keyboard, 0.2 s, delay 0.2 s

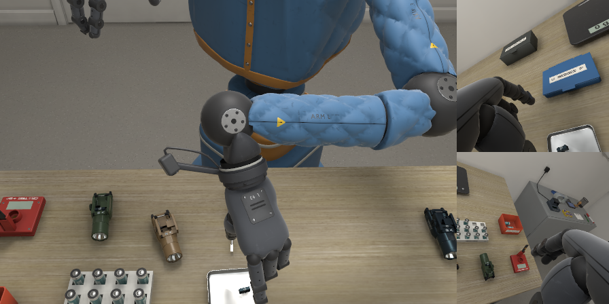R -158 321 595, 0 100 0, -70 0 -72, 96, tips 17 -13 122, 29 106 124, 6 107 125, -13 40 67. L 32 561 307, 0 100 0, -43 0 90, 71, tips 17 13 122, 29 -105 124, 6 -44 78, -13 -41 73. Camera 1397, 0 73 69, 100 0 0

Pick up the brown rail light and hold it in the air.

R> d4 f29 s17 k4 e3 l3 x6 thumb 0 9 2 index -1 -9 1 middle 0 -10 0 L> x12 thumb 0 -9 2 index -2 13 0 ring 0 0 -2
